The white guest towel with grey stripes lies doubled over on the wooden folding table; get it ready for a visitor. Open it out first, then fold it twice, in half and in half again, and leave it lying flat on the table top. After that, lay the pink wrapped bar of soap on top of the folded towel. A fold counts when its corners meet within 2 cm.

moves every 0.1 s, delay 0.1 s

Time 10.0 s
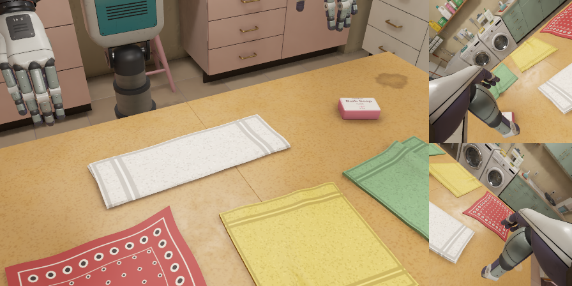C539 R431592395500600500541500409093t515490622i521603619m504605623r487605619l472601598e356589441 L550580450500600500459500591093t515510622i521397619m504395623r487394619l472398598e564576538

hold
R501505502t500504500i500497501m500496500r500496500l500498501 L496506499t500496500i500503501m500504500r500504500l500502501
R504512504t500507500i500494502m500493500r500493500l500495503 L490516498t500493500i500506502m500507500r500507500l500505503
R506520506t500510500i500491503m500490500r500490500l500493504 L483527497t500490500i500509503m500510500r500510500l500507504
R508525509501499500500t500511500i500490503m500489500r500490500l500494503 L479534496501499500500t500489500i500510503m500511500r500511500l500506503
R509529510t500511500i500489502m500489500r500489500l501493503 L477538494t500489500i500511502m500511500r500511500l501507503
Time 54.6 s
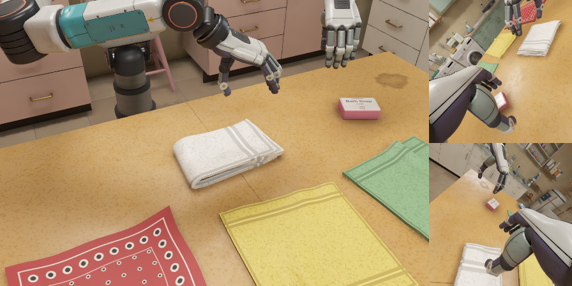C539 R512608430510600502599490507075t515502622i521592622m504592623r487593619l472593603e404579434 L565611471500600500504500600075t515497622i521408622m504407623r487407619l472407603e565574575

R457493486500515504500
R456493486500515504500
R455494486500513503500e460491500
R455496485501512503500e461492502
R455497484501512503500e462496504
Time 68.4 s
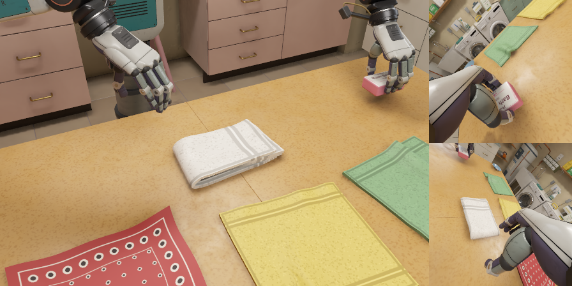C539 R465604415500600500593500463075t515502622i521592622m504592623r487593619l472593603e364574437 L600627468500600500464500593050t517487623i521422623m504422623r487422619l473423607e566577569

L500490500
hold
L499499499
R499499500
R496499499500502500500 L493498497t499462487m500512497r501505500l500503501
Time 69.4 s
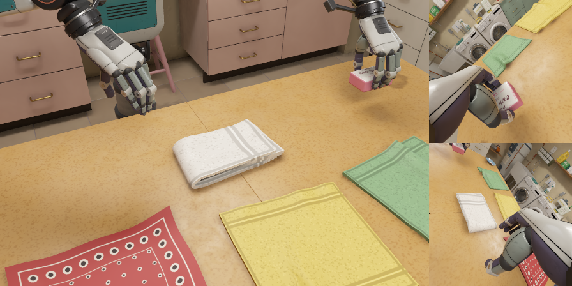C539 R458603413500600500589500454075t515502622i521592622m504592623r487593619l472593603e358573439 L586622461500600500462500593050t517487623i521422623m504422623r488422620l473423607e566575566

R476497494500508500500 L455497476500498500500
R476497494500508500500 L454497475500498500500t498463487l500504501
R477497495500508500500 L454497476500498500500e499495470
R477497495500508500500 L454497476500498500500
R479498496500507500500 L454497476500498500500l501502500
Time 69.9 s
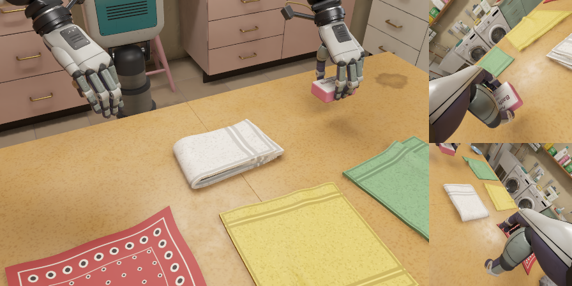C539 R445602410500600500581500441075t515502622i521592622m504592623r487593619l472593603e348573444 L561620448500600500458500591050t517487623i521422623m504422623r488422619l472424607e566574553

R482498497500506500500 L454498477500498500500
R489498498500504500500 L455498476500498500500
R495499498 L454499474500498500500e489496458
L454499474500498500500e487493459
L454499475500497500500
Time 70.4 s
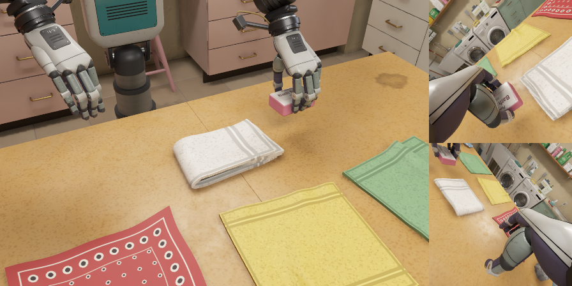C539 R438602409500600500576500435075t515502622i521592622m504592623r487593619l472593603e343573448 L535620434500600500454500589050t517487623i521422623m504422623r488422619l473423607e562572533

L454500476
L454502477
L457505478e478501463
L459510479t497463487r500505499e478502467
L467514482499499500500e480505473
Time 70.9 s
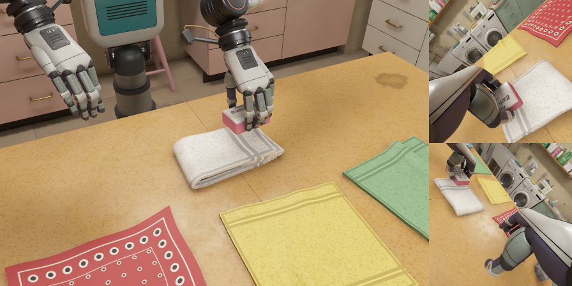C539 R438602409500600500576500435075t515502622i521592622m504592623r487593619l472593603e343573448 L508622420500600500452500588050t516487623i521422623m504422623r488422619l473423607e549572507

L477518488
L487518494
L495517498
L499510500
L500504501
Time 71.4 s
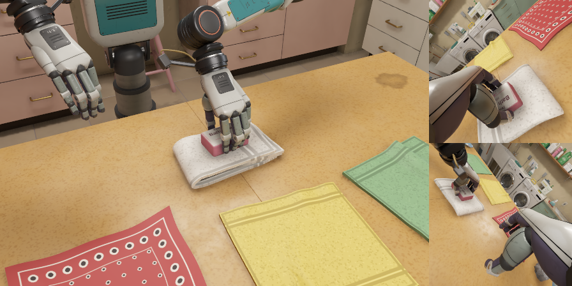C539 R438602409500600500576500435075t515502622i521592622m504592623r487593619l472593603e343573448 L501631416500600500452500587050t515487623i521422623m504422623r488422619l473423607e544576501

hold
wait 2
Lt498480496i500511499m500506499r500503500l500501500
Lt499500500i500499500m500499500r500499500l500499500
Lt500501500
Li500499500m500499500r500499500l500499500
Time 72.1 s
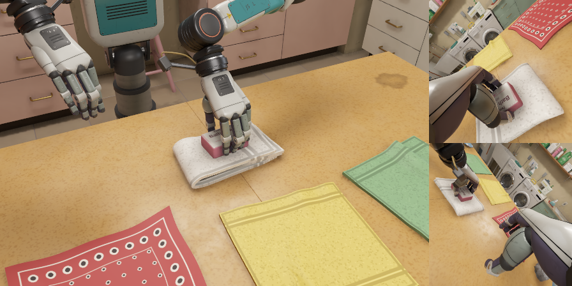C539 R438602409500600500576500435075t515502622i521592622m504592623r487593619l472593603e342573448 L501632416500600500452500588054t515489623i521421623m504420623r487421619l473422607e544577501

Lt500500499i500499500m500499500r500499500l500499500
Li500499500m500499500r500499500l500499500
Lt500504499i500495500m500495500r500495500l500495499
Lt500507500i500492500m500493500r500492500l500492498
Lt499508500i500490500m500490500r500489500l500492498
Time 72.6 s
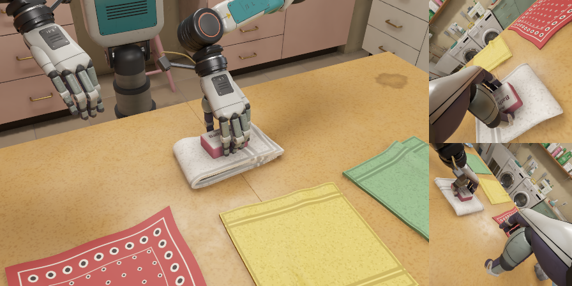C539 R438602409500600500576500435075t515502622i521592622m504592623r487593619l472593603e342573448 L501632417500600500452500588059t516491622i521417623m504417623r487418619l473419606e544577501

Lt499505500i500492499m500492500r500491500l500492497
Lt500501500i500497500m500496500r500496500
hold
L500493501
L500481500t500499500
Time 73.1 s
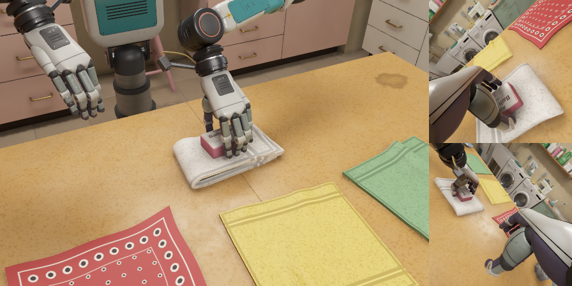C539 R438602409500600500576500435075t515502622i521592622m504592623r487593619l472593603e342573448 L501631417500600500452500588073t515497622i521409622m504409623r487408619l473409604e544577501

L500469501
L501461503e501478502
L507459509
L517463520
L525470530
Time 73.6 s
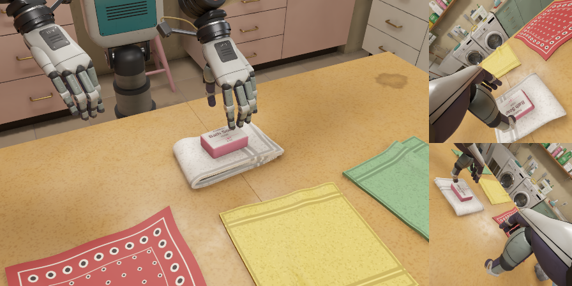C539 R438602409500600500576500435075t515502622i521592622m504592623r487593619l472593603e343573448 L505611421500600500452500588072t515496622i521409622m504409623r487408619l473409603e547567506

L528477536
L529484537e522493539
L530488536e521496542
L530491536e519499543
L530494536
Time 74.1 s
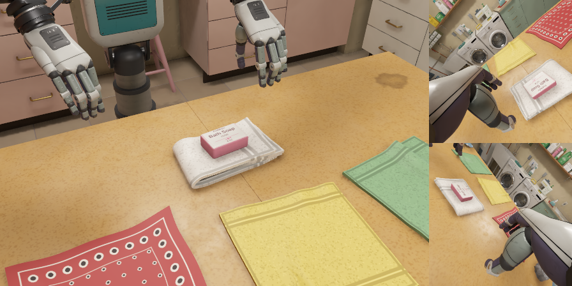C539 R438602409500600500576500435075t515502622i521592622m504592623r487593619l472593603e343573448 L522603441500600499452501588072t515496622i521409622m504409623r487408619l473409603e560564529

L526497532501500500500
L522498526
L515499518
L506500509
L501500502
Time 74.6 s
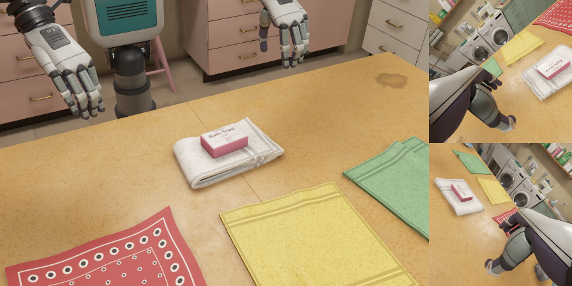C539 R438602409500600500576500435075t515502622i521592622m504592623r487593619l472593603e343573448 L532602452500600500452500588072t515496622i521409622m504409623r487408619l473409603e564566543

hold
hold
R501500500 L500500500
R501500500 L501499501
L500499501
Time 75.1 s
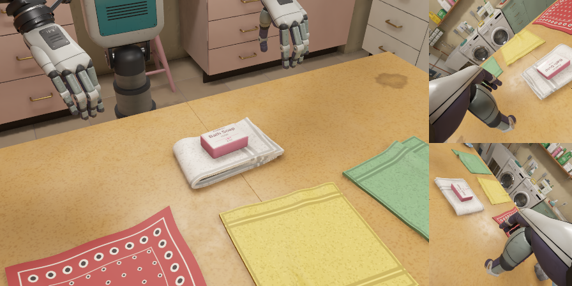C539 R438602409500600500576500435075t515502622i521592622m504592623r487593619l472593603e342573448 L532602452500600500452500588072t515496622i521409622m504409623r487408619l473409603e564566543

hold
hold
R500499500
hold
hold
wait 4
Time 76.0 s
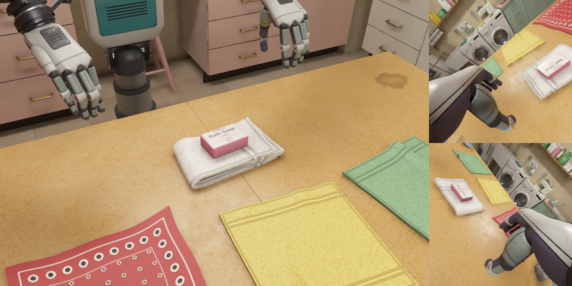C539 R438601409500600500576500435075t515502622i521592622m504592623r487593619l472593603e343573448 L532602452500600500452500588072t515496622i521409622m504409623r487408619l473409603e564566544

hold
hold
